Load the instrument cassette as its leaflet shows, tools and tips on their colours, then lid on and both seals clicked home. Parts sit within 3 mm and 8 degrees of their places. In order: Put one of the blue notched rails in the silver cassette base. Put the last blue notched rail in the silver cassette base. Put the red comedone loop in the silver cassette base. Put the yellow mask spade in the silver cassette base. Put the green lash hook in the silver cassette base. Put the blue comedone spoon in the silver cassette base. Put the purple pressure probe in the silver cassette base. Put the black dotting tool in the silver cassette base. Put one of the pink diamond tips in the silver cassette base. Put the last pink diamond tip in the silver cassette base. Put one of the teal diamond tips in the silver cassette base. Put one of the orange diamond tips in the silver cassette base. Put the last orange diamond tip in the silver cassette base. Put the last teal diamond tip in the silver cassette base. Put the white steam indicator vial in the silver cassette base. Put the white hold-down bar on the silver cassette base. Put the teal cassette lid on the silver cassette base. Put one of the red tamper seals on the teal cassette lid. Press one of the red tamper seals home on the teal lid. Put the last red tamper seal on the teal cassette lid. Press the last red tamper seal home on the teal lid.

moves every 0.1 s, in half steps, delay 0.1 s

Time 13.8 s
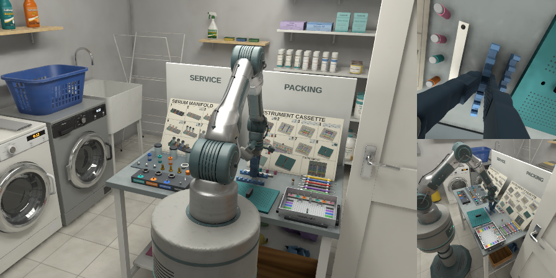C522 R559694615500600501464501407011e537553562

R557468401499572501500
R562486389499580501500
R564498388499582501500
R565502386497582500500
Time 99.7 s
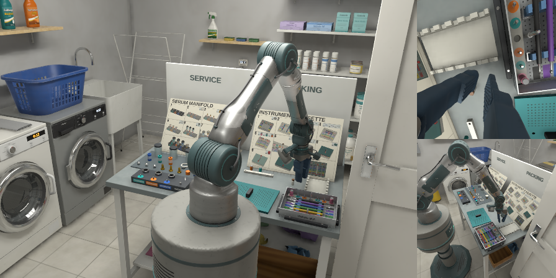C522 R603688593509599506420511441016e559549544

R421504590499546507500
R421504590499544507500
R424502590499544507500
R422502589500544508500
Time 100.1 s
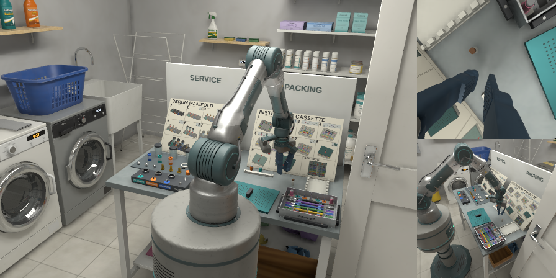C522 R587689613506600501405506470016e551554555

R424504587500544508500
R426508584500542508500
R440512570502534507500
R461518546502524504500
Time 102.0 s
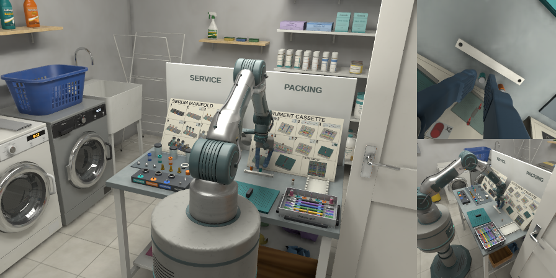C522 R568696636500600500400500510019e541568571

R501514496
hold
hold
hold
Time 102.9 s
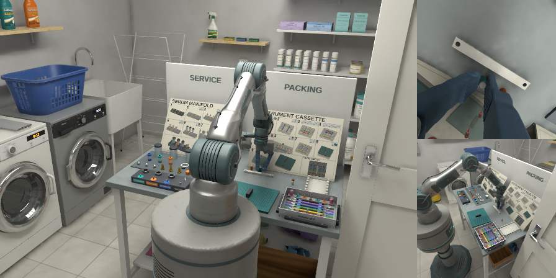C522 R569700636500600500400500510013e542570572

R500492497
R501480496
R506458487501494499500
R513442471501486499500
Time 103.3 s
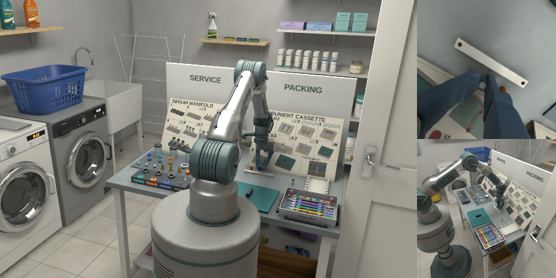C522 R569697636500600500400500509013e541569571

R528440439501466496500
R545456409500448492500
R555476391501438490500
R555492385502436489500
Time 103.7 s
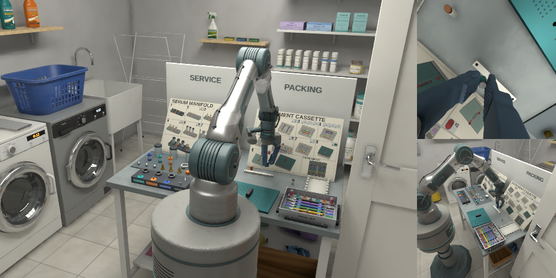C522 R576686622504600502402505481013e542556562

R556500384502434489500
R556500384504434490500
R555500385504436490500
R551500390505438491500
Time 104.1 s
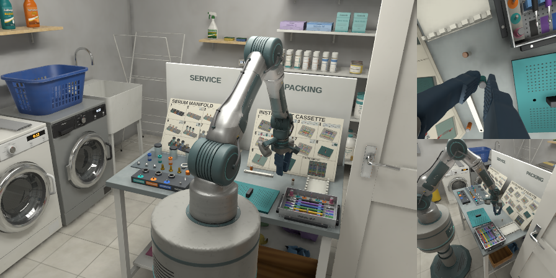C522 R588685597509599509423512437013e548545548

R546504401504444493500
R544508413503450494500
R535514426501456496500
R526522445503468497500
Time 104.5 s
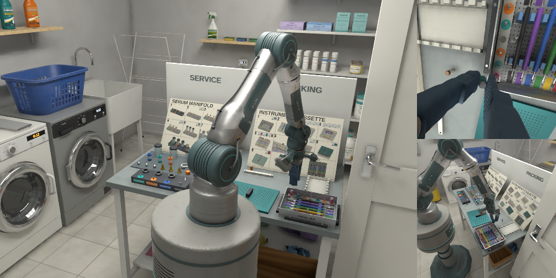C522 R597686578508598517454518413013e556541535

R514526467501482499500
R505516486500492497500
R500506494
hold
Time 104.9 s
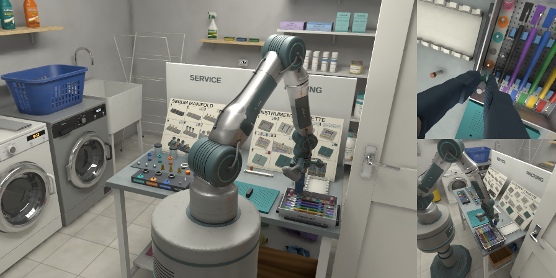C522 R600690572507598519465520408013e562542532

hold
hold
hold
R497500500
R496500502
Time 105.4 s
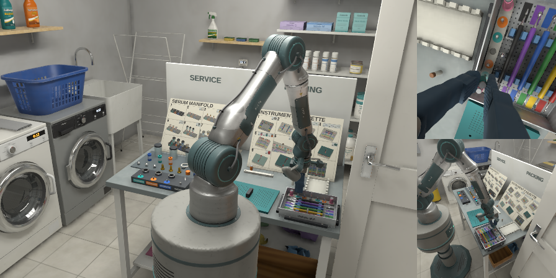C522 R600690572507598519465520408013e562542532

hold
hold
hold
R497512500494500503500
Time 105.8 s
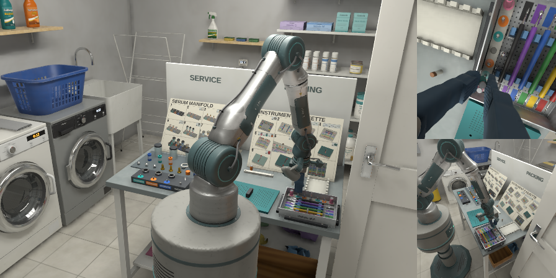C522 R600690572507598519465520408013e561542532

R499522499490498505500
R499522499492498503500
R499514499
R499506499
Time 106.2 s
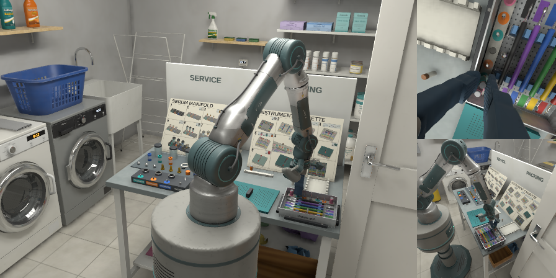C522 R600694572504599514465514407013e563545535

hold
R499502499
hold
R499502499500500500503
R499500499
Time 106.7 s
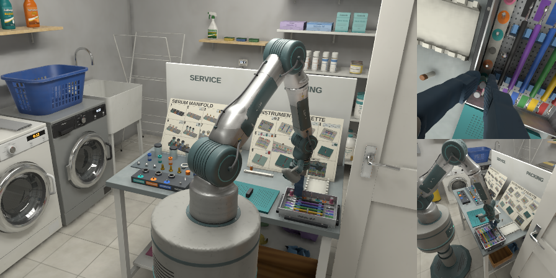C522 R600694572505599514465514407013e563546535

R499498499
R499486499
R494472503500504500500
R480468528499518501500
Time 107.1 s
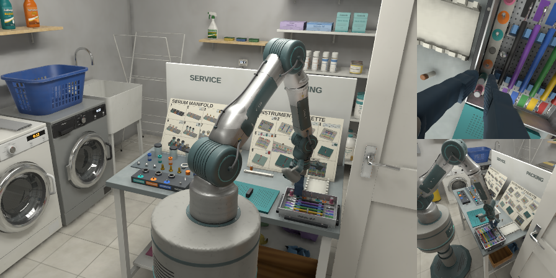C522 R600693572504599513465514407016e563545535

R460476559497532503500
R443488586494546503500
R434498602494556503500
R432504608496560504500
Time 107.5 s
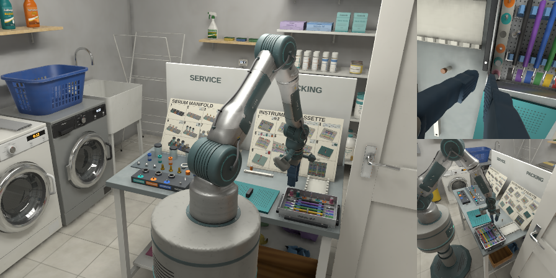C522 R593688583506599510446511417016e555543540

R432504608497560506500
R430504607499560507500
R430506607499560507500
R430506607499560507500
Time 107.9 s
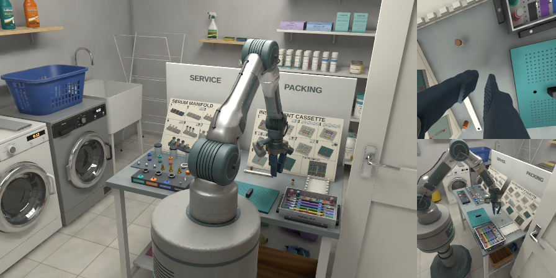C522 R579688606506600503415507447016e545549554

R430504607499560507500
R433506604502558507500
R438510595502554507500
R454516572502540507500
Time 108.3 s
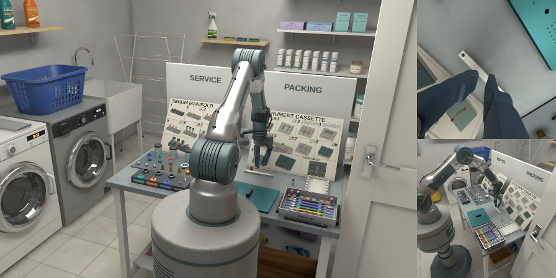C522 R564690630503600499401503488016e538559566

R471518544503526506500
R488514519
hold
hold
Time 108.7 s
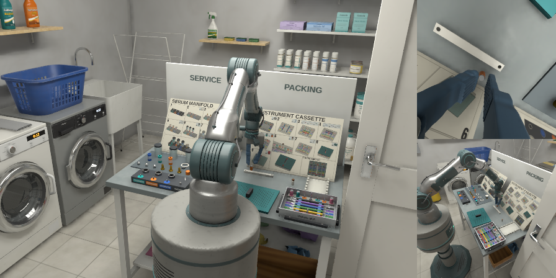C522 R557693641500600499400500510016e535567572

hold
hold
hold
R501498496
R503498494
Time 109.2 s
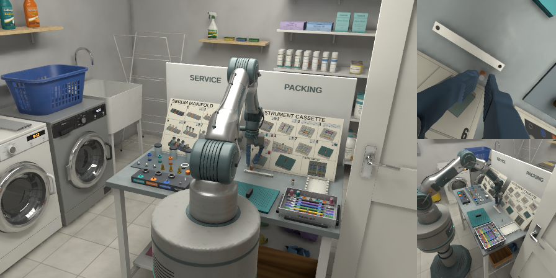C522 R558693641499600500400499509016e535566572

hold
hold
hold
R499516499500502497503
R500532500
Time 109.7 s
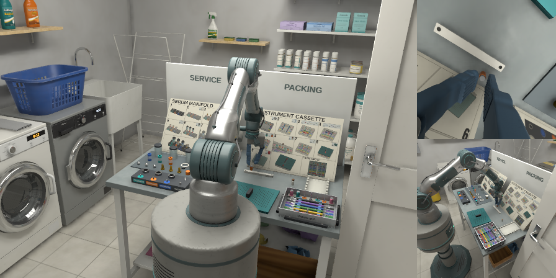C522 R558693641499600500400499509016e535566572

R500536500
R501524499
R500514497
hold
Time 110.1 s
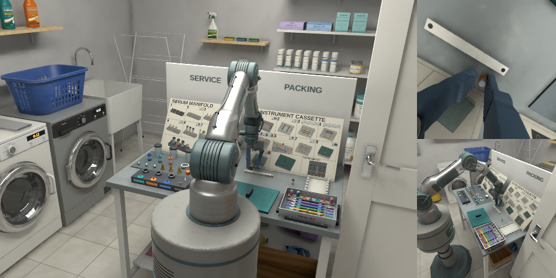C522 R558699641501600500401501510019e535570574

hold
R500498497
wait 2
R500500497500500500492
hold
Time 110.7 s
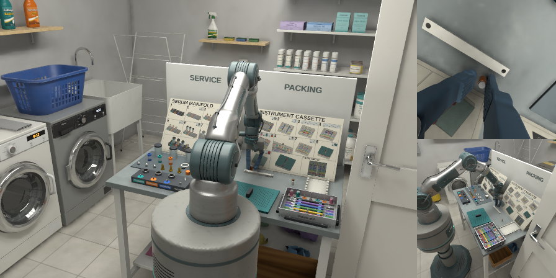C522 R558700641501600500401501510019e536571574

hold
hold
R500496497
R500488497
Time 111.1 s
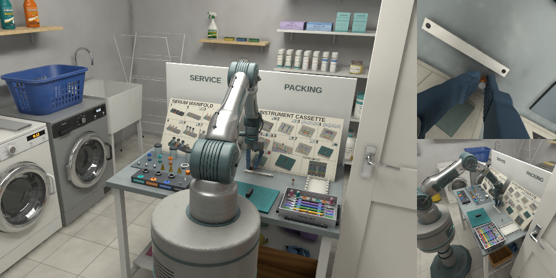C522 R558700641501600500401501510013e536571574

R504470493500498500500
R510446482500492500500
R526438459500480497500
R549446428501464493500
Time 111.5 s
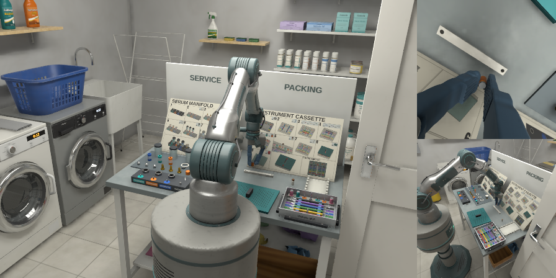C522 R560691639501600500400501506013e535566572

R565468405501450493500
R571486394501446493500
R574498392501446490500
R572500390501444490500
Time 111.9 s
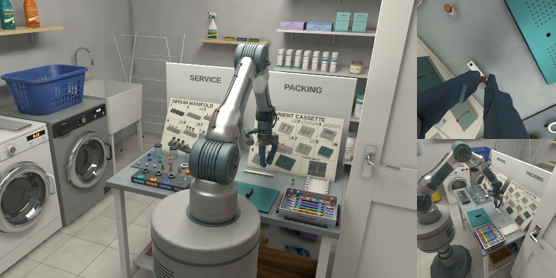C522 R573686619506600503405506470013e540553560

R571500392502444491500
R573500393504446493500
R573500393504446493500
R573500393504444493500
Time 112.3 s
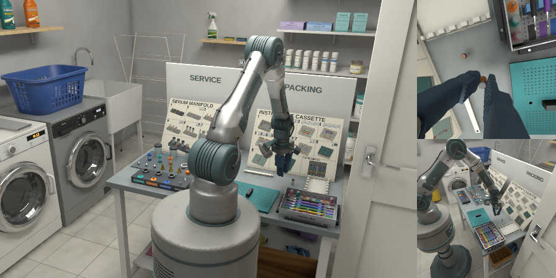C522 R589686596508599509425512435013e549545547

R569504397504446493500
R565506405504450493500
R554514419503458494500
R537524442503470497500
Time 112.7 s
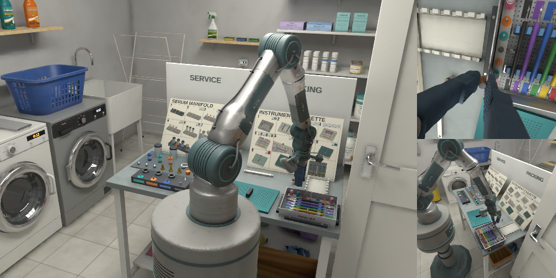C522 R603686575507598517455518413013e559541534

R520526466501482499500
R508516485500492497500
hold
hold
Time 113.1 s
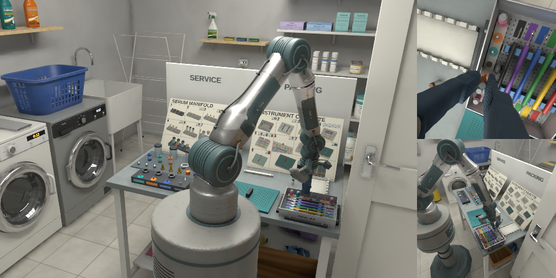C522 R607690569506598519465520408013e565544530

hold
hold
hold
R494500500
hold
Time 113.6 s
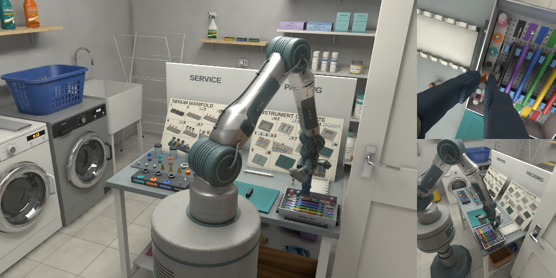C522 R607690569507598519465520408013e565544530

hold
hold
R499514501
R499524501499500501500
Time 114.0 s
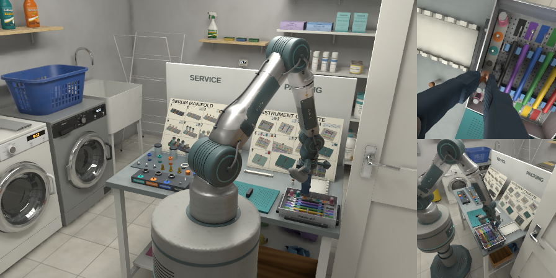C522 R606690569507598519465520408013e565543530

R499524501
R500514500
R499508499
hold
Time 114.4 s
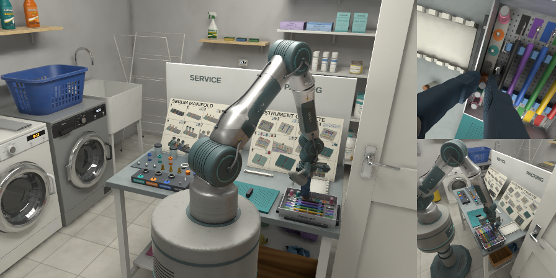C522 R606694570506598518465519408013e567546532

hold
hold
R499500499501498499503
hold
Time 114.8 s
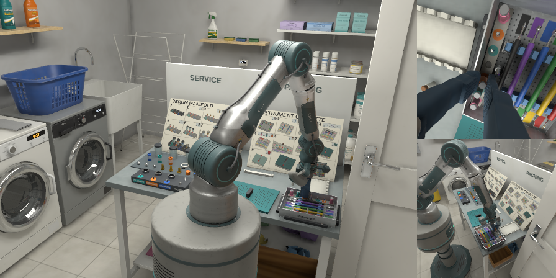C522 R606695570506598518465519408013e567547532

R499492499500500500500
R499480499
R490460491497500500500
R472446477494500503500
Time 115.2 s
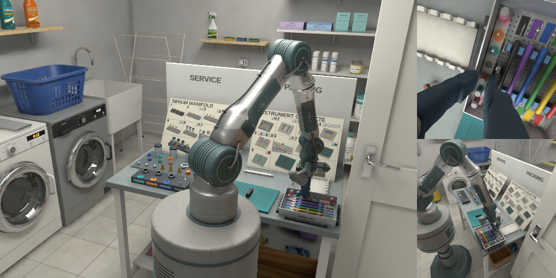C522 R606693570506598518466519408016e566545531

R453436463490500505500
R439430448486500506500
R432430441482500508500
R430436440481502507500
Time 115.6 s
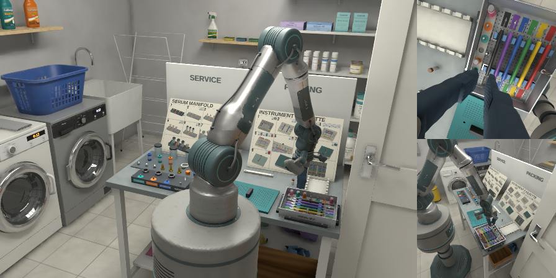C522 R598679563504599512465513407016e555534524

R439454448483502506500
R454476461487500505500
R475492477
R488500489497500503500
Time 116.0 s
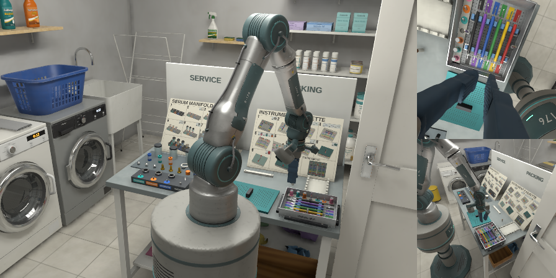C522 R586669552500600501464501407016e544526517

hold
R499502499499500501500
hold
hold
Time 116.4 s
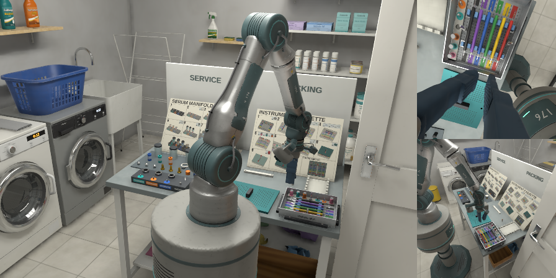C522 R584669551499600500464499407016e543526517

B499501500
B497504500
B495509501
B492514501
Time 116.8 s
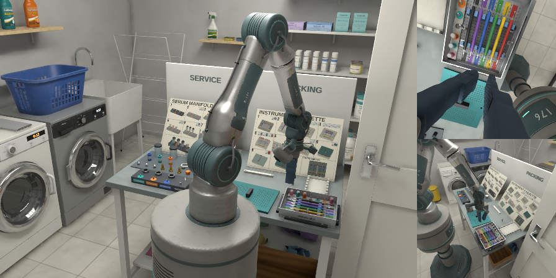C522 R584669551499600499464499407016e542526517

R497500500 B489519502
B486524503
B483528503
B480532503
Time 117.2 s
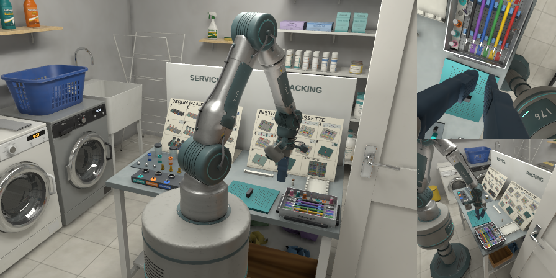C522 R575669555499600500465499406016e534526521

B478537504
B476541504
B474545505
B471548505
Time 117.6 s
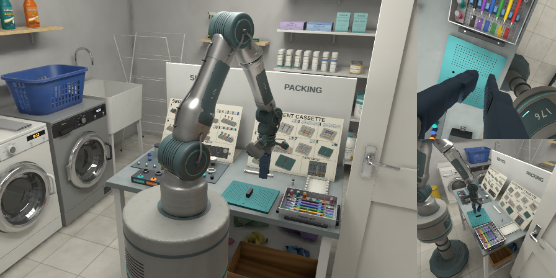C522 R557669562499600499466499406016e517526527

B469551506
B468554506
B466557506
B465559506
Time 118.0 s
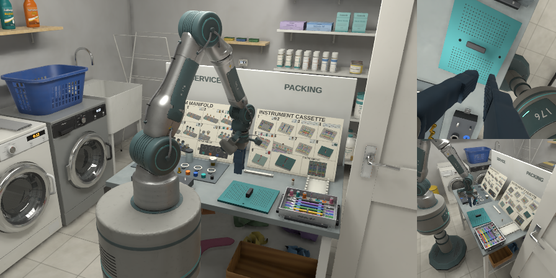C522 R532669571499600499468499405016e492526536

B464560506
B463562507
B461564507
B461565507
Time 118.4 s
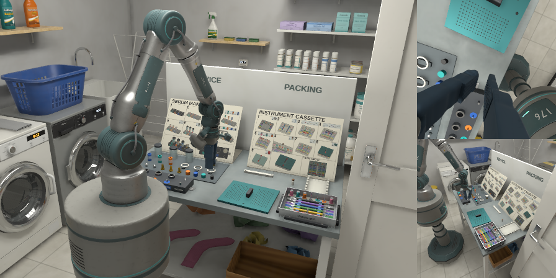C522 R502669582499600499469499405016e463526546

B461565507
B461565507
B461564507
B462564507
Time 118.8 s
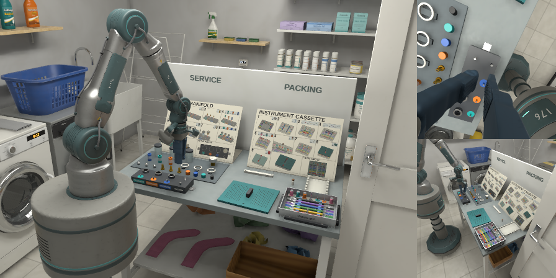C522 R470669593499600499471499404016e431526556

B462563506
B463562506
B464560506
B465558507
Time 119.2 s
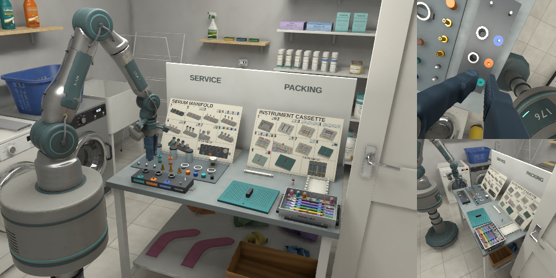C522 R438669603499600499473499404016e400526565

B467555506
B469552506
B470549505
B472546505
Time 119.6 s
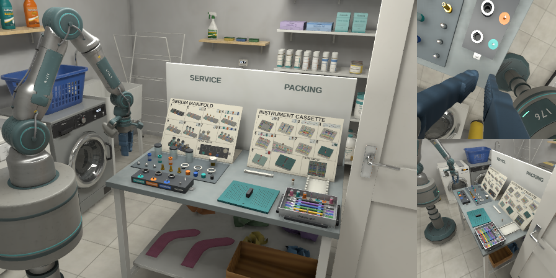C522 R410669611499600499475499403016e373526573

B475543504
B477539504
B479535504
B482530503
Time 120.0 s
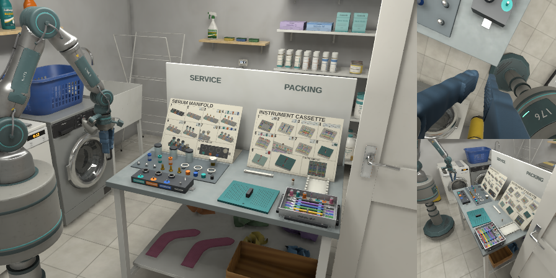C522 R388669617499600499476499403016e351526578

B485526503
B487521502
B490516502
B493511501
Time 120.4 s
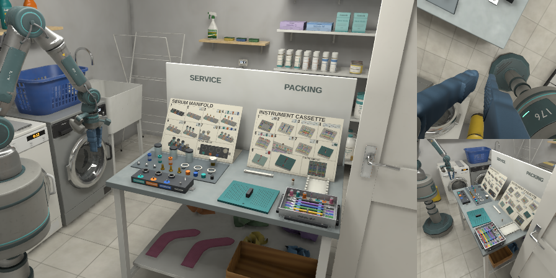C522 R374669621499600499477499403016e338526582

B496507501
hold
hold
hold
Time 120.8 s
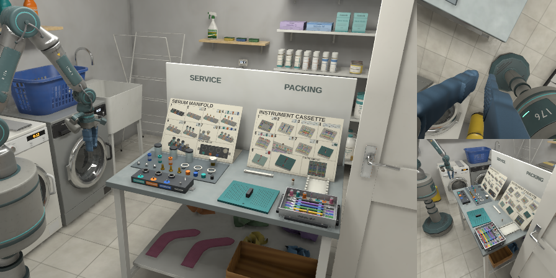C522 R370669622499600499477499403016e334526582

hold
B502502500
B506504500
B509506499
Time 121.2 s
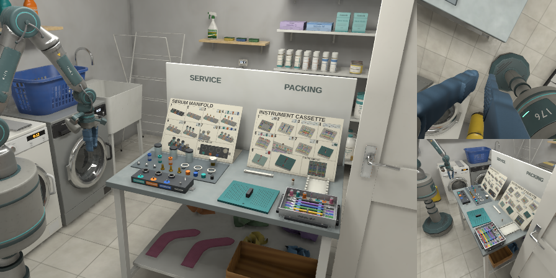C522 R370669622499600499477499403016e334526583

B512508499
B516510499
B520513499
B522515498
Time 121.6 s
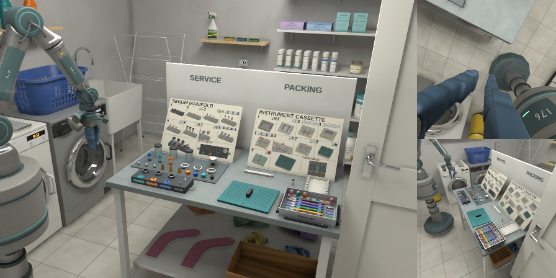C522 R371669628499600499477499403016e335526589

B525517498
B529519498
B532521498
B534522497
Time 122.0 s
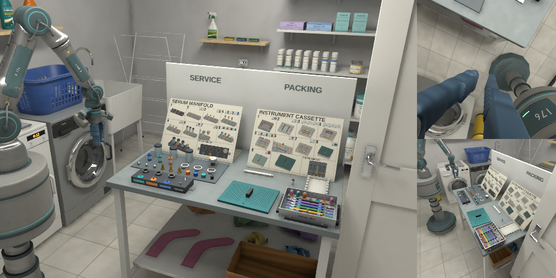C522 R374669640499600499477499403016e338526601

B537524497
B540527497
B543529497
B546530497
